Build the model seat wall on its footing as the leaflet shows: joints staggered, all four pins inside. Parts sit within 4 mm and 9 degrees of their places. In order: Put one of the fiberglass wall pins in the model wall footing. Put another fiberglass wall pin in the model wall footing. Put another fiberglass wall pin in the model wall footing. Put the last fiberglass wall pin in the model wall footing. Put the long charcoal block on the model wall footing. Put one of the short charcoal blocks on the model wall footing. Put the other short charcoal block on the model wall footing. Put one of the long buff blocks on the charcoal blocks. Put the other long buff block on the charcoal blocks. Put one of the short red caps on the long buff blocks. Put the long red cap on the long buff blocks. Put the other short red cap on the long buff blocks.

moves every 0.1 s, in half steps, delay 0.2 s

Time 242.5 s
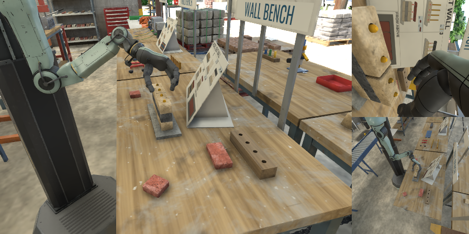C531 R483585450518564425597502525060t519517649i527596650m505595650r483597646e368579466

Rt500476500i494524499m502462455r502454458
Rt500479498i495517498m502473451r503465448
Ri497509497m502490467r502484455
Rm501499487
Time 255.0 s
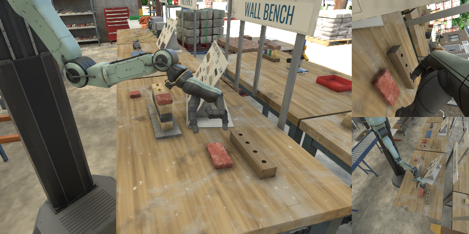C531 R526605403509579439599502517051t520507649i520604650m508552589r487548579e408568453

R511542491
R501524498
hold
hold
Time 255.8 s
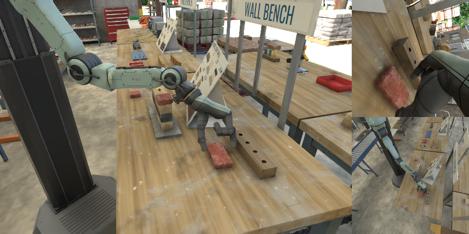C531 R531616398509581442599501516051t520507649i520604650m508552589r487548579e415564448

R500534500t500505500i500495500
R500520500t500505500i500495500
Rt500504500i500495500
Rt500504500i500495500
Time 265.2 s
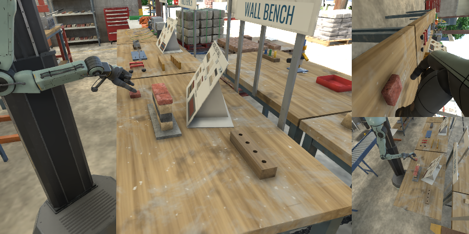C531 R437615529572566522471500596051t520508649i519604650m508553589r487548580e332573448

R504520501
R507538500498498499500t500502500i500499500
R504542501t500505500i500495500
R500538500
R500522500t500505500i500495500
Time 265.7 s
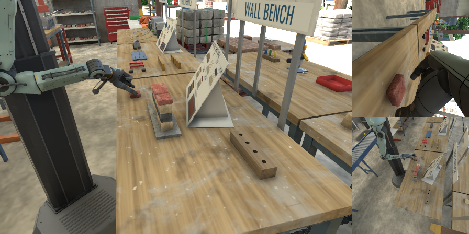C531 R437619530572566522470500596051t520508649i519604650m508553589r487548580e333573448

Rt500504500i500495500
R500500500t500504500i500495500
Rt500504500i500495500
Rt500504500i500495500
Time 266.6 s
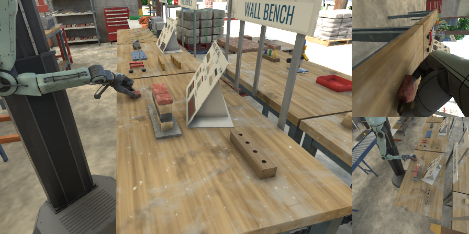C531 R438625530572566522470500595035t520519649i519592650m508553589r487548580e334573449

R500496500t501523496i502478496m500500496
R501480498t501524495i503476495m500500496r500500497
R502460497500504500500m500500496r500500497
R508450491500512500500m500500496r500500497
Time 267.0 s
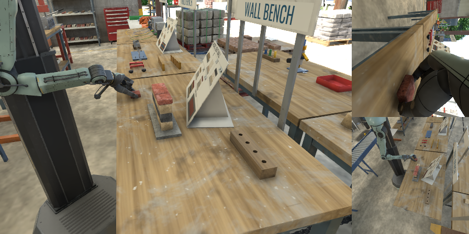C531 R438624530572566522470500595032t520520649i519590650m508553586r487549576e334573449

R516446484500520500500t501523496m500500496r500501497
R522448479500528500500m500500496r500501497
R527452475500536500500
R529454472500538500500m500501497r500501497
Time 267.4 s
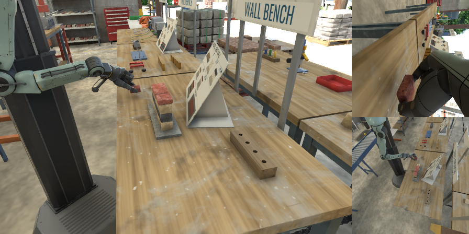C531 R440615527573566516478500598032t520520649i520590650m508553580r487549572e332573448

R529454472498538499500
R529456472499538497500
R530458470501538498500r500501499
R532462471500538500500
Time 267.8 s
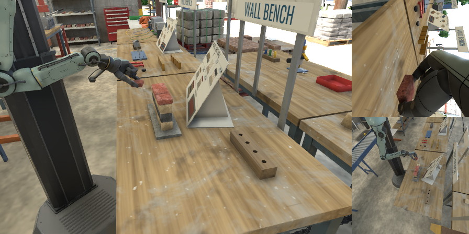C531 R446605520575566496505501600033t520520649i520590650m508554576r487550569e334573445

R532466471498538499500
R532468471498538499500
R532470471498538499500
R532472471498538499500
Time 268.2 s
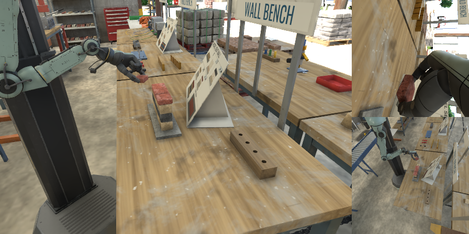C531 R452596513571566475533500594033t520520649i520590650m508554576r487551568e340574445

R532474471498538499500
R532478471498538499500
R532480471497538501500
R534484472497536501500
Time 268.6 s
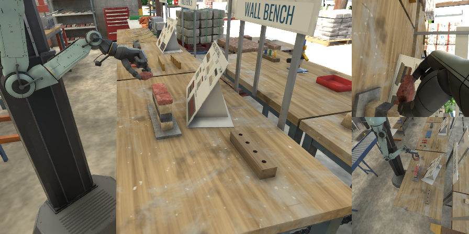C531 R459590505561566456559500581033t520520649i520590650m508554576r487551568e348577451

R534486472497536501500
R531488473500534500500
R528490473500532500500
R527492475497530501500
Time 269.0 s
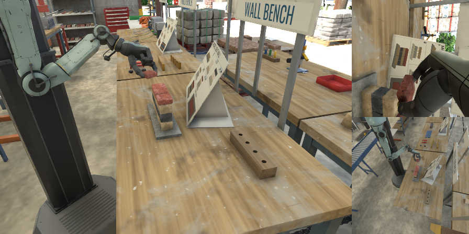C531 R466586498546566440579500562033t520520649i520590650m508554576r487551568e358579459

R527494475497530501500
R527496475500530500500
R527494475500528500500
R521494480498522499500
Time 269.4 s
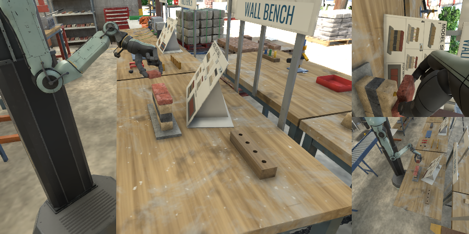C531 R471584492531565431591501541033t520520649i520590650m508554576r487551568e367579467

R513496487498516499500
R506498495500508500500
hold
hold
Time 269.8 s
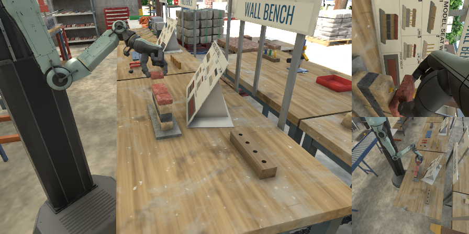C531 R475584487518565426597500524033t520520649i520590650m508554576r487551568e374579472

hold
hold
R500500500
R498500499
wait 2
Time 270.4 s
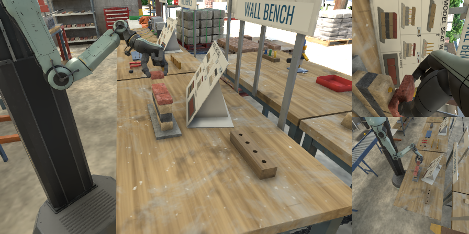C531 R475584487518565426597500524033t520520649i520590650m508554576r487551568e374579472

hold
R499510497502500501500
R499518494503500502500
R499520494
R499520497
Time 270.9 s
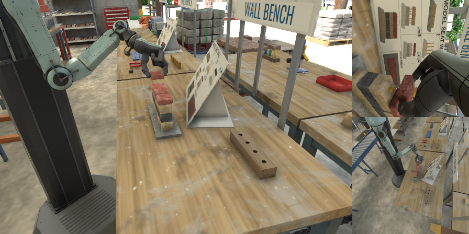C531 R475585487518566427597501524033t520520649i520590650m508554576r487551568e374579472

R498520499
R500518500
R500518500
R498516499
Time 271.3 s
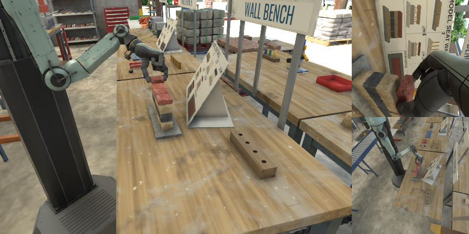C531 R475589486517567427597501524033t520520649i520590650m508554576r487551568e372579471

R498510499
hold
hold
Rt500512498i501488498
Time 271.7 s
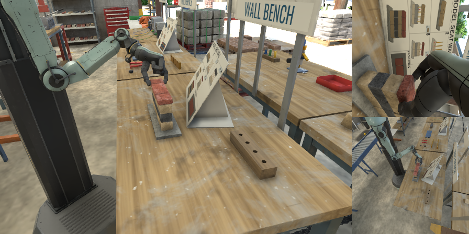C531 R475593486517567427597501524033t520520649i520590650m508554576r487551568e371579470

R500502500t501500500i500499500
Rt500499500i500501500
R501498498
R501484498
R497466501t501500500i501500500
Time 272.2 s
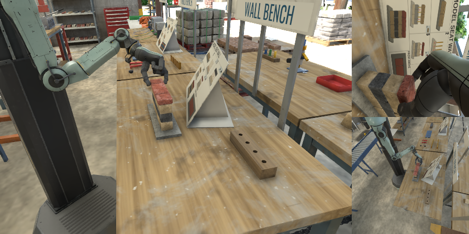C531 R475593486517567427597501524036t520518649i519592650m508554576r487551568e371579470

R486446500t500496500i500504500
R468436497t500493500i500508500m500499506r500498505
R449432497499502502500m500500507r500497508
R440434495t500497500m500500507r500497508
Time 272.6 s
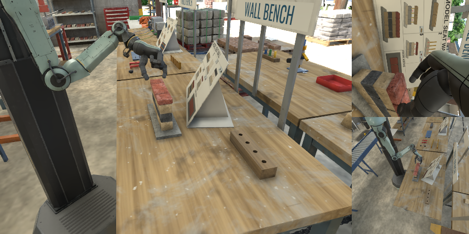C531 R473584486517567428597501524039t520516649i520595650m508554576r487551568e372579471

R440440495m500500507r500499506
R445448496m500499506r500500504
R458460498
R472474498m500500502
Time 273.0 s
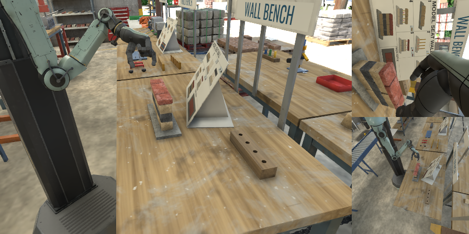C531 R460570485517567428597501524046t520512649i519600650m508553587r487548578e370579470

R488488499
R497496501r500500501
hold
hold
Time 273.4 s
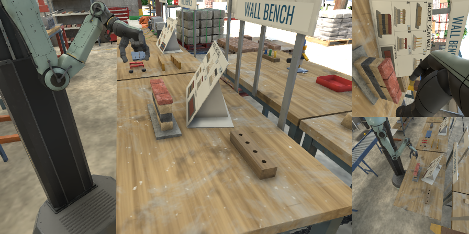C531 R455565485517567427597501523046t520511649i519600650m508553589r487548579e370579471

hold
hold
hold
hold
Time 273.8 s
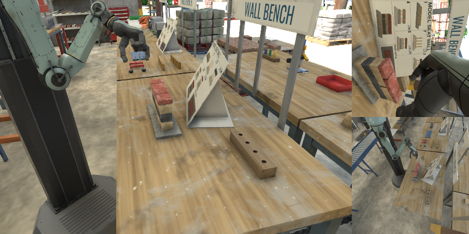C531 R455565485516566427597502523046t520512649i519600650m508553589r487548580e370579471

hold
hold
hold
hold
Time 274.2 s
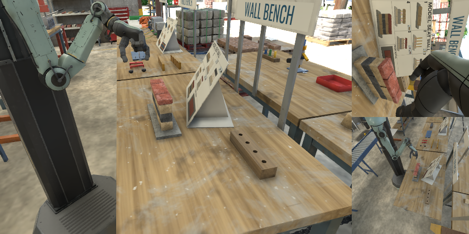C531 R455565485516566427597502523046t520512649i519600650m508553589r487548580e370579471

done
